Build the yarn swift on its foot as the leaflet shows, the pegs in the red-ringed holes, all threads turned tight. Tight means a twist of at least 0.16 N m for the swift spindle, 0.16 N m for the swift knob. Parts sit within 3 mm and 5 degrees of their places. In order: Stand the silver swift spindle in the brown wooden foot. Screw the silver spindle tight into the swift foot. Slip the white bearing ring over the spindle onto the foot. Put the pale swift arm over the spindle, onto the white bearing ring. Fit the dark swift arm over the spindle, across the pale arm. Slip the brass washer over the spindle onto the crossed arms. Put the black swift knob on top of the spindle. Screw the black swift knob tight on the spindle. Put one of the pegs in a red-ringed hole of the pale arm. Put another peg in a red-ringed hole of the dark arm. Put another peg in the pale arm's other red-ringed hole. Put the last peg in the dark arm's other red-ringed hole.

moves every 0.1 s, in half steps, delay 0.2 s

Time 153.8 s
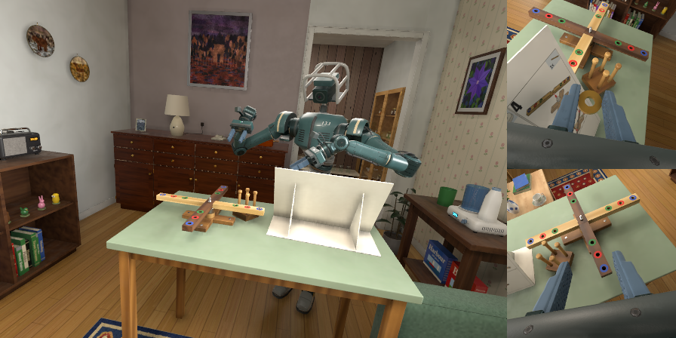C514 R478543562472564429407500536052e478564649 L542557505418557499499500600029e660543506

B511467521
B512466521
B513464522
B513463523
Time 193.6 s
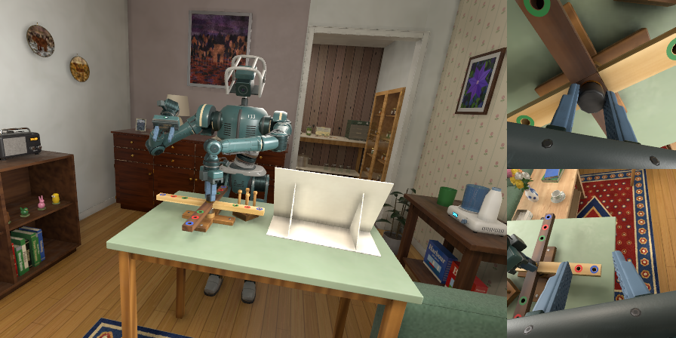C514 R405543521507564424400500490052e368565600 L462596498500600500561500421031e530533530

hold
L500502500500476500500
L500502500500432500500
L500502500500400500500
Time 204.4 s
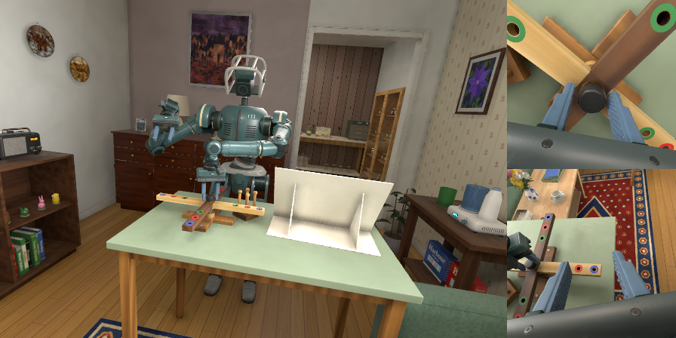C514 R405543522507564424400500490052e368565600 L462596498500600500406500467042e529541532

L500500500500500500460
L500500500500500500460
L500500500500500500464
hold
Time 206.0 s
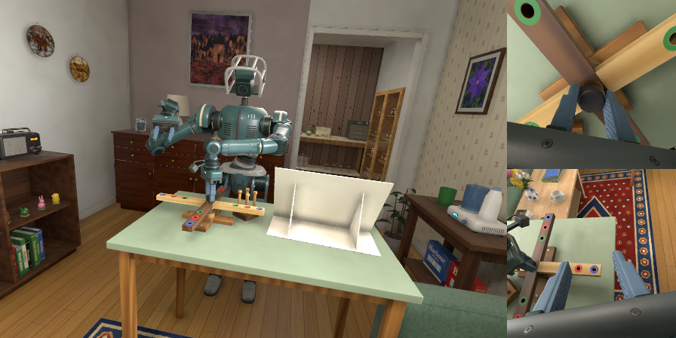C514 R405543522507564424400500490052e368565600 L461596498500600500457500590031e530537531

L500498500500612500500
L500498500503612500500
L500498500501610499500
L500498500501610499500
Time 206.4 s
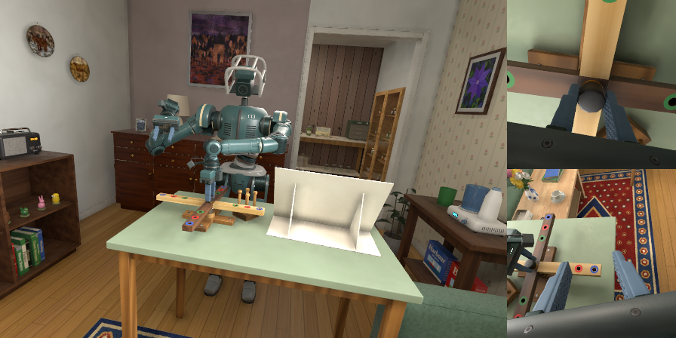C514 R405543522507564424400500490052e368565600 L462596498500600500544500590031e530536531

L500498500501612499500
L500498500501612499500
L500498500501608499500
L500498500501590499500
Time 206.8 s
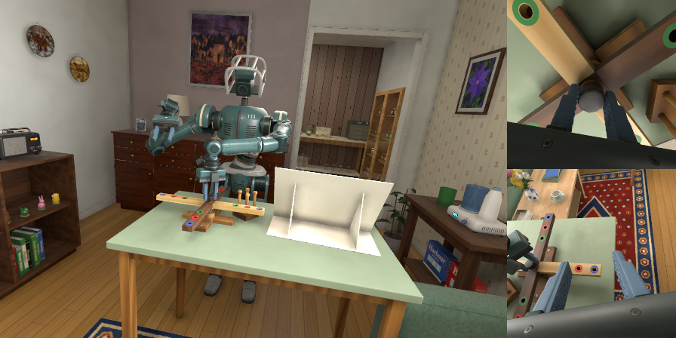C514 R405543522507564424400500490052e368565600 L461596498500600500591500541031e530535531

L500498500501572499500
L500498500501562499500
L500498500500556497500
L500498500500536497500
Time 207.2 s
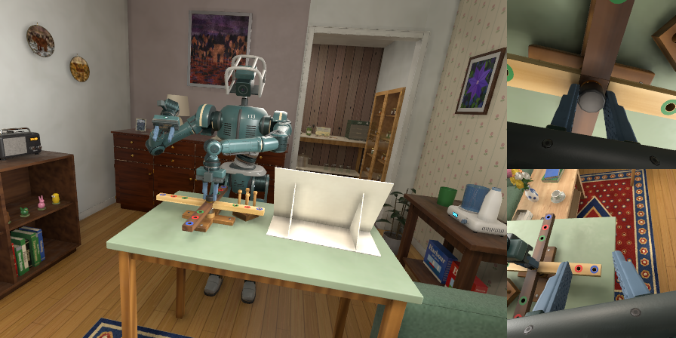C514 R405543522507564424400500490052e368565600 L461596498499600500597501476031e530534531

hold
hold
hold
hold
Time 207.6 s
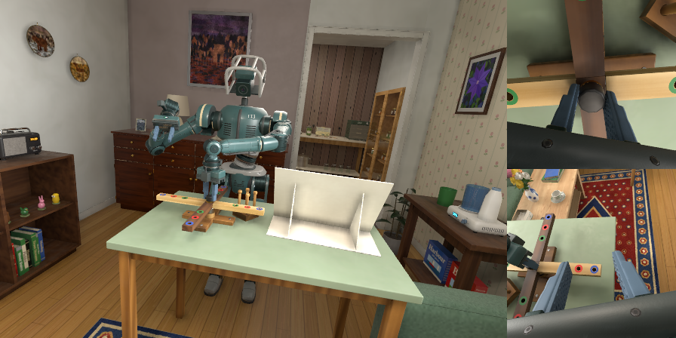C514 R405543522507564424400500490052e368565600 L461596498500600500588500452031e530534531

hold
L500496500
hold
hold
L500496500500516500500
L500496500500530500500
L500496500499526499500
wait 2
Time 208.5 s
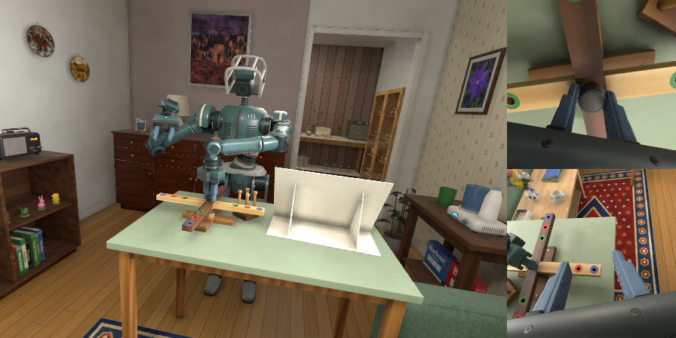C514 R405543522507564424400500490052e368565600 L461596498500600500582500442031e530534531

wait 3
L500494500
hold
hold
R500500500500500500480 L500494500500502500511
hold
hold
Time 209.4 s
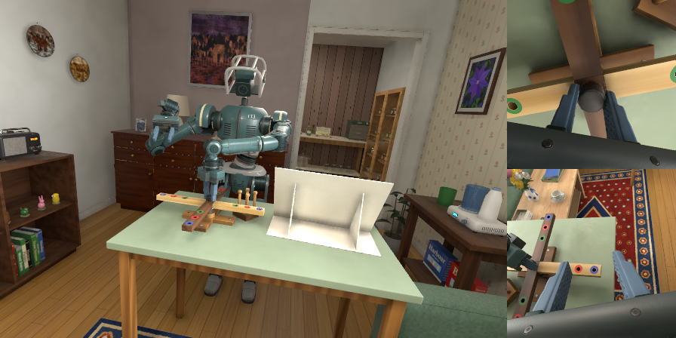C514 R405543521507564424400500490051e368565600 L461596498500600500580500441031e530534531

L501502501
R500500500
hold
R501496501500494500500 L501494501
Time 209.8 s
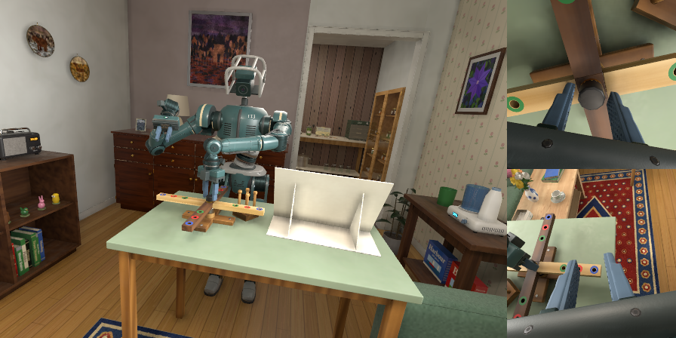C514 R405543521507564424400500490032e368565600 L461595498500600500580500440042e530533530

R501494501500486500500 L500480500
R514490497503474500500 L503462503500494500500
R538484486504462501500 L512448508504482501500
R566482471504458501500 L523448514508468500500
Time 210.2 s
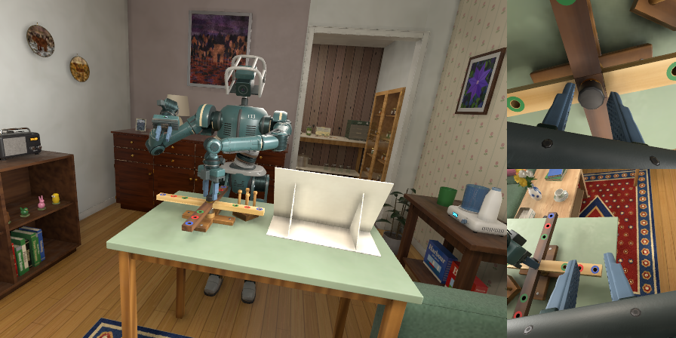C514 R405542522512565425401500484032e368564600 L462592498500600500580500440042e530532530

R585484460503466500500 L534462519514456500500
R596492456503474500500e545492418 L539472523516448501500
R601502458501478501500e552500425 L543476524516446501500
R600522471501478501500e550512448 L542476526516446501500
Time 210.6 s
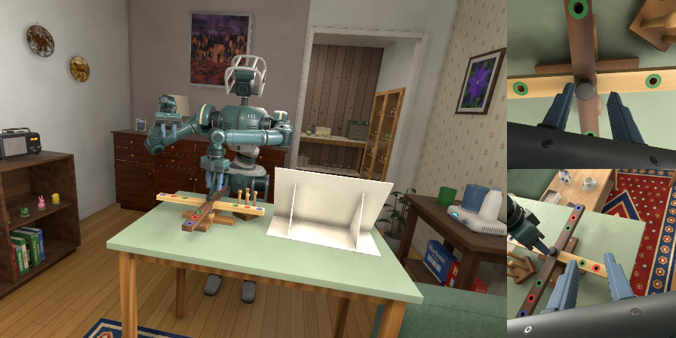C514 R419539515531567432409500459032e373561586 L467583502499600507592503462042e538528529

R593544489500478500500e542526476 L540476524516446501500
R584562508500476500500 L539476523517444502500
R574574521500476500500 L539476523517444502500
R571578526500480500500 L539476523516446501500
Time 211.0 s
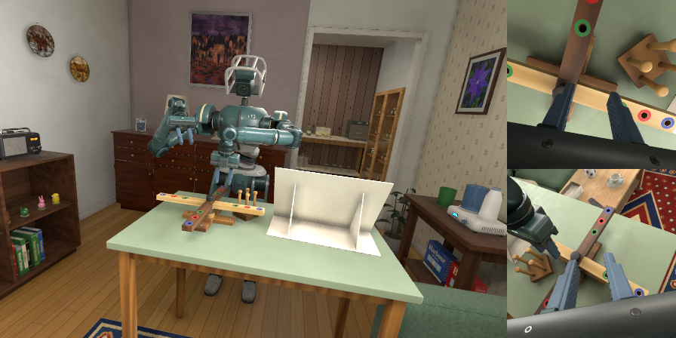C514 R439545510540568439417500445032e382565579 L476578506494598516600506501042e549528529

R577574529501482501500 L540474522516446501500
R581566528501484501500 L540472519516446501500
R586562526500486500500 L540472513516444504500
R588560523500486500500 L537472508514444505500
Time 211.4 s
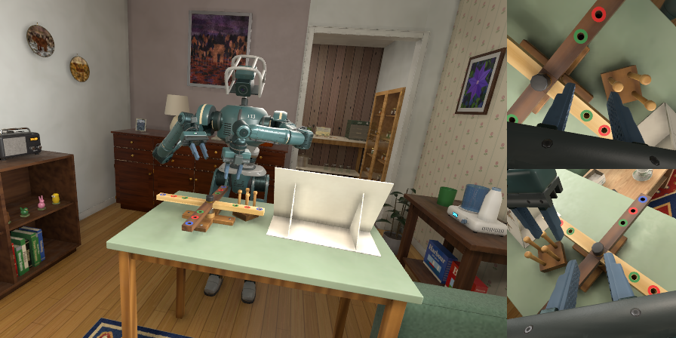C514 R453559515548568445425500434032e385572582 L483573510486596522593505535042e559528531

R590558522501486501500e551534499 L535470500513446507500
R591554520501488501500 L537468493512446508500
R593552522501488499500 L538466483512446511500
R590550522500488500500 L536464479510446512500
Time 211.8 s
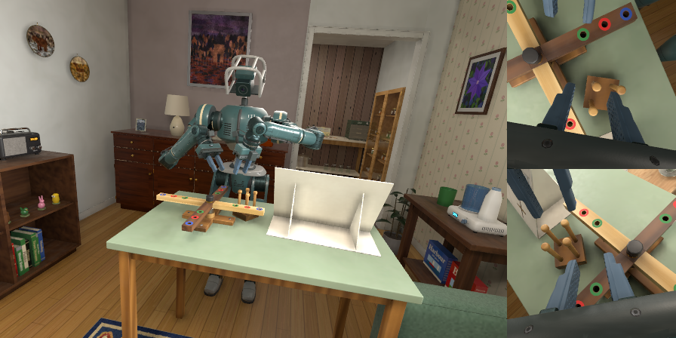C514 R471572520553569450432499427032e394579583 L491567512474593524572503569042e571528534

R585550520500490500500 L535464478507446513500
R573542517500492500500 L533462479505444513500
R554530513500494500500 L533462479503444514500
R531518508500496500500 L532462484503446514500
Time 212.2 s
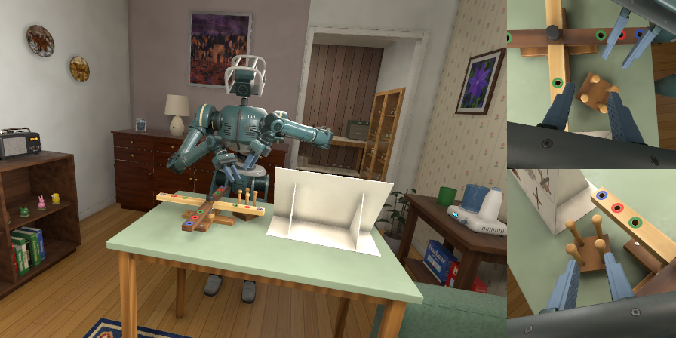C514 R492584524557569456439500421032e407585582 L499559507456589515535501594042e586527542

L531464485500446514500
L531466488498446514500
L535468489498446514500
L541472492498446514500
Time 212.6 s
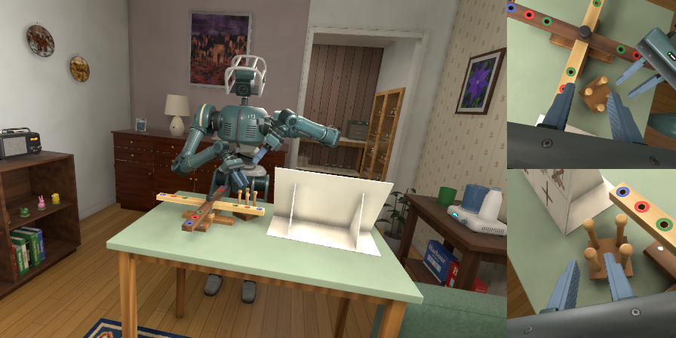C514 R498587525558569457441500420032e410586582 L506552504445583496496502600042e597526550

L544478492495444514500
L547482495493444513500
L551484496492446512500
L554486496492446512500
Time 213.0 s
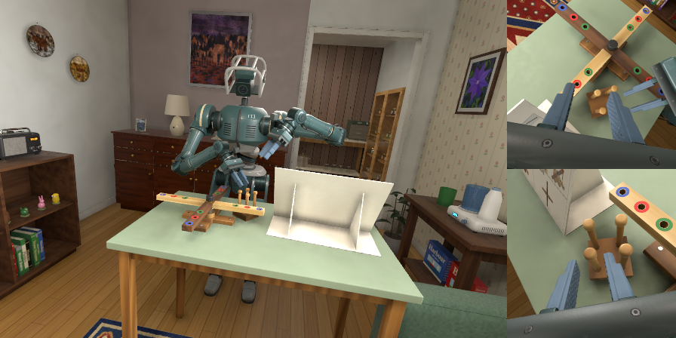C514 R498587525558569457441500420032e410586582 L514546502443577471457502590042e606525562

L556490496492444512500
L557492499490446510500
L555492500490448510500
L548494499492456509500
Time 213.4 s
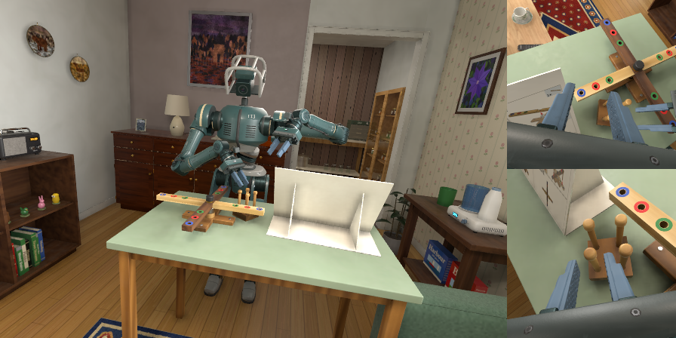C514 R498587525558569457441500420032e410586582 L526543501454570445425502566042e613524573

L537496499494468506500
L520498499497480503500
L508500500
hold
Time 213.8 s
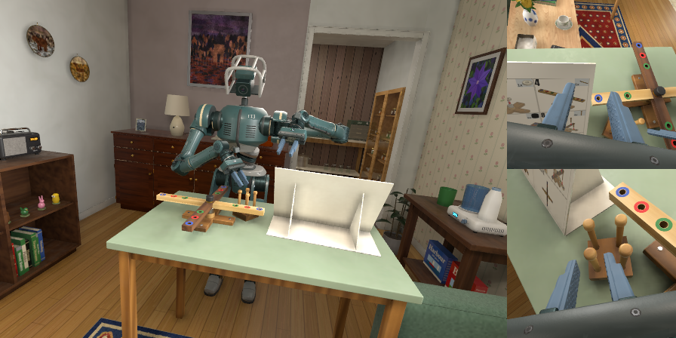C514 R498587525558569457441500420032e410586582 L535542501467564431410501543042e615524578

hold
L500500500
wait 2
L500502500
L500504500
hold
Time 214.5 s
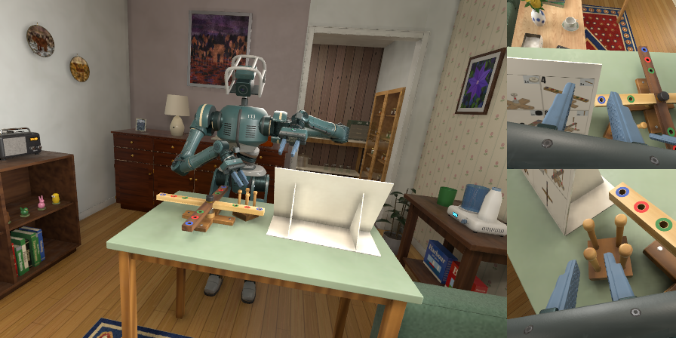C514 R498587525558569457441500420032e410586582 L535542501469564430409501541042e615524578

hold
hold
R506516497
R513534493
